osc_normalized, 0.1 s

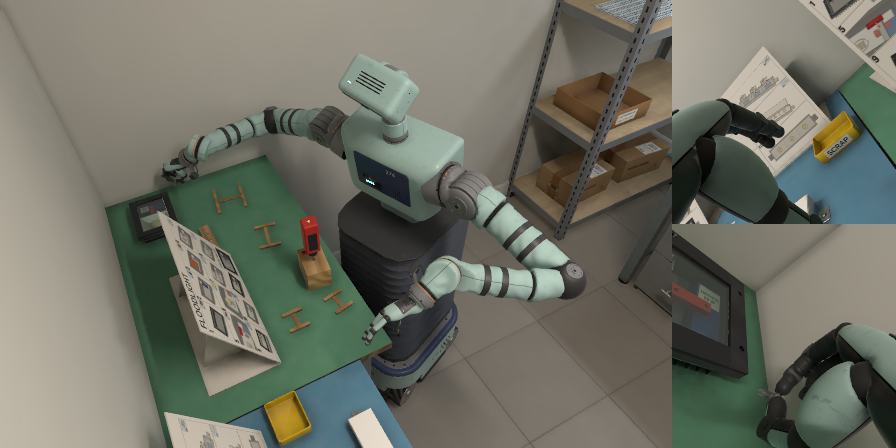R 403 -662 75, 3 -21 -98, 55 -81 19, 0, tips 15 29 90, 16 46 92, 6 37 57. L 463 266 149, 43 -12 -89, -86 23 -45, 81, tips 13 10 103, 18 -89 104, 3 -89 105. Base. Camera 985 637 1165, -51 -48 -71, -66 75 -4

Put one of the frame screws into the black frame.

[0.037, -0.024, -0.005, -0.047, 0.066, 0.080, 0.99, 0.000, 0.000, 0.000, 0.000, 0.000, 0.000, 0.000, 0.000, 0.000, 0.000, 0.000, 0.000, 0.000, 0.000, 0.000, -1.00, 0.000, 0.000, 0.000, 0.000, 0.000, 0.000, 0.000, 0.000, 0.000, 0.000, 0.000, 0.000]
